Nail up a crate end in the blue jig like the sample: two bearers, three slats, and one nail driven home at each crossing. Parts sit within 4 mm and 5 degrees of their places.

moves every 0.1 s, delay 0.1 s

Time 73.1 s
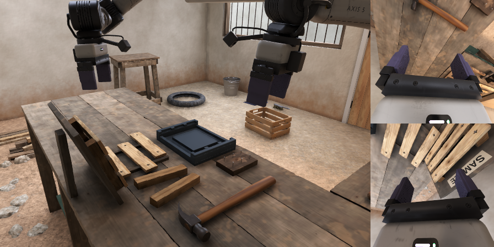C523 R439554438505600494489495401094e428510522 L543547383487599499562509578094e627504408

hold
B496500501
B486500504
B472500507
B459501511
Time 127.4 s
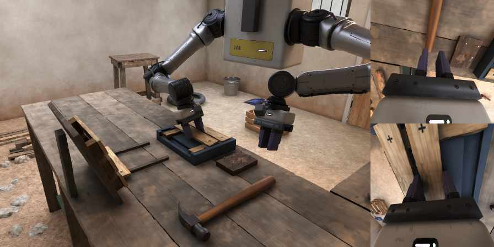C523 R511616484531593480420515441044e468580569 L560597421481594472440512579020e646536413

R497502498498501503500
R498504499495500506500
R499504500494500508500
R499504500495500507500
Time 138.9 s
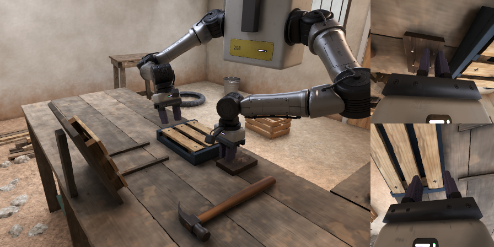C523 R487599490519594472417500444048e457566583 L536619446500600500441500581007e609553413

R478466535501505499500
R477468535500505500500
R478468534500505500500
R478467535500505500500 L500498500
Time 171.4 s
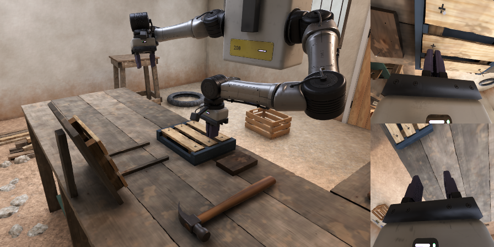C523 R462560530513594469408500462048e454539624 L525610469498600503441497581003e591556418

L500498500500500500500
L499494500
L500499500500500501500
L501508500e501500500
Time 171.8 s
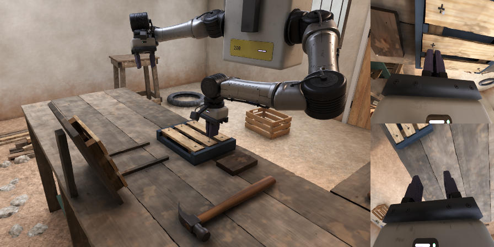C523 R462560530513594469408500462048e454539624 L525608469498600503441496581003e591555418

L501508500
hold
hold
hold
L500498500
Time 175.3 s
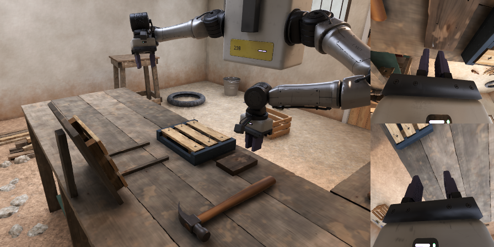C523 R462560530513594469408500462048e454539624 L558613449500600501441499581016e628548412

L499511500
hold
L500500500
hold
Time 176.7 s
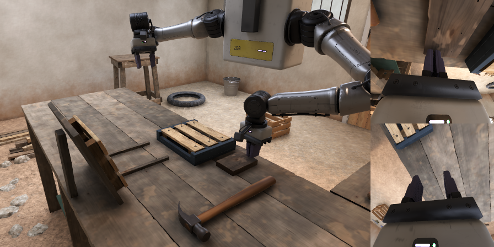C523 R462560530513594469408500462048e454539623 L558619449500600500441500581003e628551412

L499482501
L498473503
L495470507
L486478519
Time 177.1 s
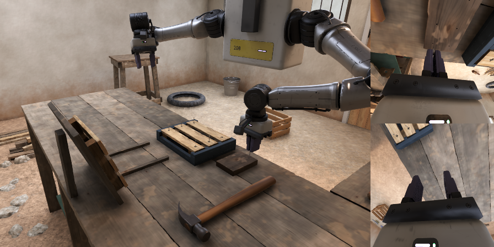C523 R462560530513594469408500462048e454539623 L558611450500600500441500581003e628548412

L478491531e461507500
L473498538e453511503
L473500538
L475502536
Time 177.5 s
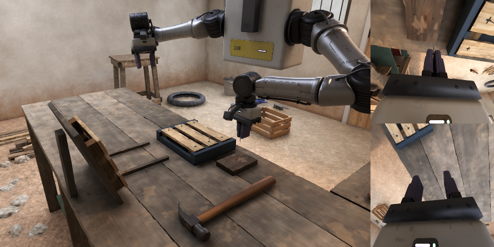C523 R461560530513594469408500462048e454539623 L548605464500600500442500581003e608551413

L477503533
L482502526
L487502517
L494501508
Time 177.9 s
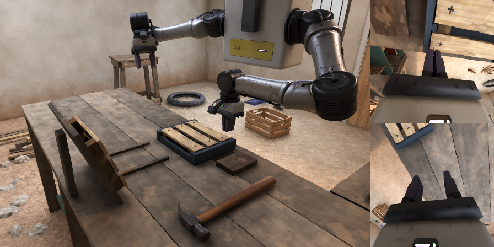C523 R461560530513594469408500462048e454539623 L540606476500600500441500581003e596556417

hold
hold
hold
hold
L499502500499500499500
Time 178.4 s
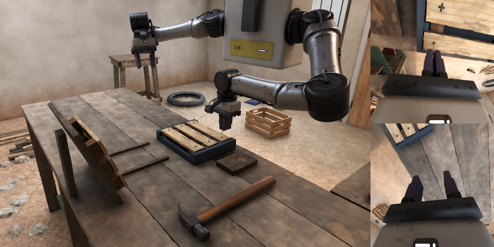C523 R462560530513594469408500462048e454539624 L538607478500600500441500581003e594557418

L499505500
L499509500
L500512500499500500500
L500508500
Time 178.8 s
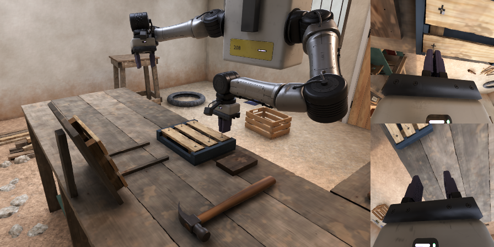C523 R462560530513594469408500462048e454539624 L538610478501600498441502581003e593559419

hold
hold
L500504501501500500517
hold
hold
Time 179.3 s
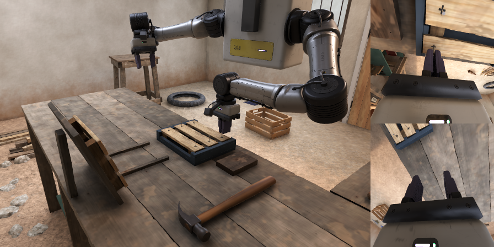C523 R462560530513594469408500462048e454539624 L538610478501600499441502581003e593559419

hold
hold
L500500499
hold
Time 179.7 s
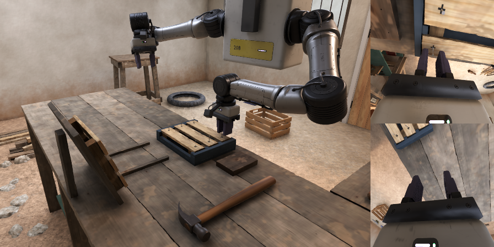C523 R462560530513594469408500462048e454539624 L538611478501600499441501581020e593559419

hold
hold
L500490500
L500481498499500500516e495486495
L497480490e499484493
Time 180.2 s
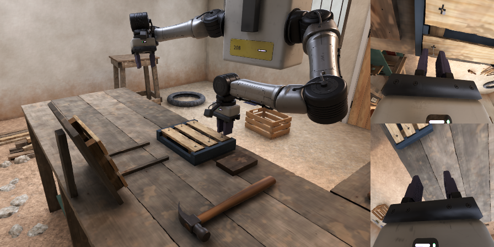C523 R462560530513594469408500462048e454539624 L538608478501600499441502581020e593556418

L494486479499500501500
L492493465497500503500
L489498454496500504500
L488500449496499504500
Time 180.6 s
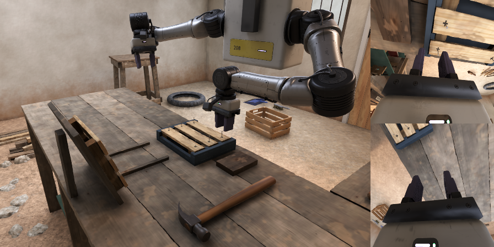C523 R462560530513594469408500462048e454539624 L535603466498600495442503581036e598551414

L487500448496500504500
L487500448496500504500
L487500448496500504500e513489495
L487501448497500503500e509490496
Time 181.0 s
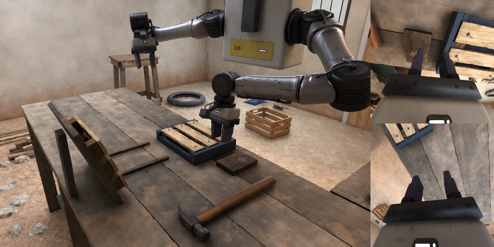C523 R462560530513594469408500462048e454539624 L529603443492599490441504581036e606546411

L488503448498500502500e506492497
L488505450
L488507450501500499500
L488509451503500498500
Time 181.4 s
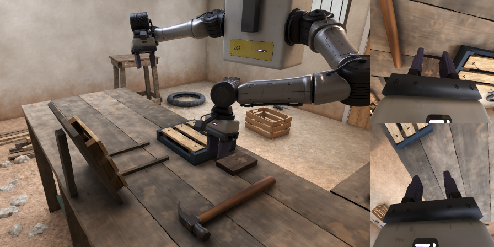C523 R462560530513594469408500462048e454539623 L524605421490599488441504581036e606544411

L489511451504500497500
L489513452504500496500
L489514453505499496500
L489515455505500496500
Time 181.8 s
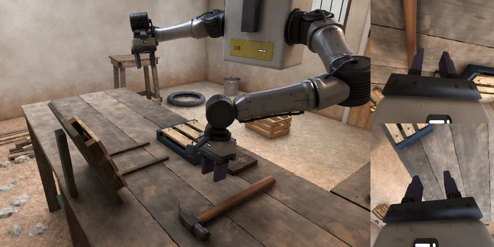C523 R462560530513594469408500462048e454539623 L519609402495600493441502581036e601545412

L490517458504500496500
L493517468
L495516481
L498511491
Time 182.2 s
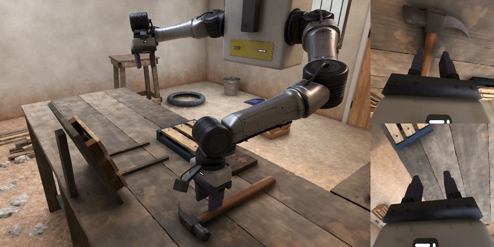C523 R461560530513594469408500462048e454539623 L515616383500600500441500580036e585549417

L499504498500500500500
hold
hold
hold
hold
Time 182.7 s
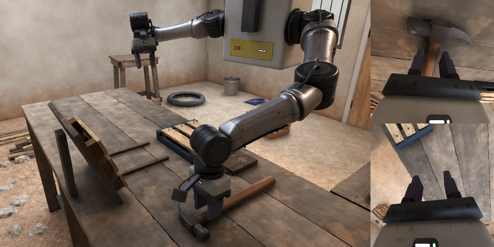C523 R462560530513594469408500462048e454539623 L514618382500600500441500581036e584549418

L499508500
L498517501
L499519502
L500516500
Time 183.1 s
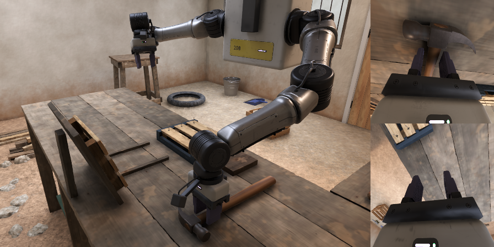C523 R462560530513594469408500462048e454539623 L514623382500600500441500581036e582551419

L500509499
hold
L500501500
L500501500500500500464
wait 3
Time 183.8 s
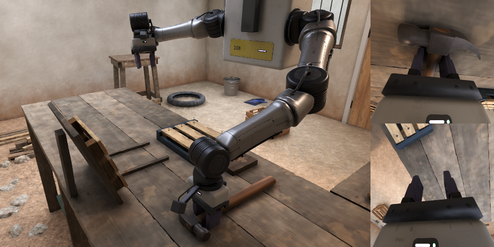C523 R462560530513594469408500462048e454539623 L514626382500600500441500581036e580553421

hold
hold
hold
hold
hold
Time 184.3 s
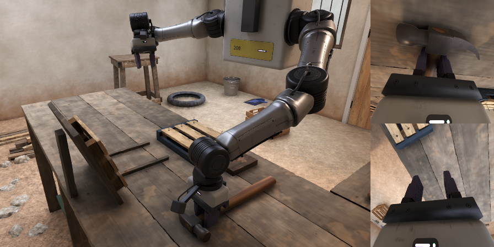C523 R462560530513594469408500462048e454539623 L514626382500600500441500581024e580553421

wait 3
L500492500
L500482500
L499468499
L499459498
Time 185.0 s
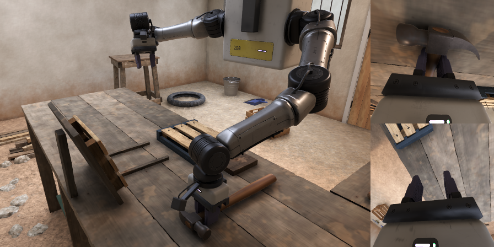C523 R462560531513594469408500462048e454539623 L514622382500600500441500581024e583550419

L499457498
L499461499
L500470500
L500478500
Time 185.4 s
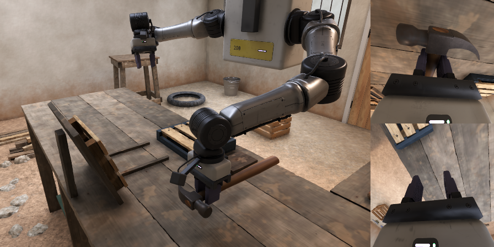C523 R462560530513594469408500462048e454539624 L514605382500600500441500581024e587542415

L500488499
hold
hold
hold
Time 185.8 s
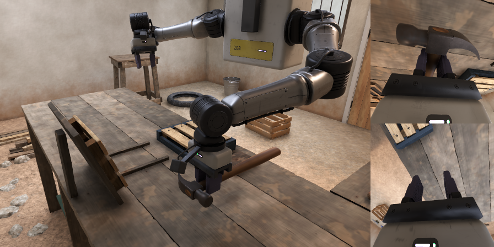C523 R462560530513594469408500462048e454539623 L514601382500600500441500581024e588541414

B499500500
B492501498
B478503495
B463504491
B451505488
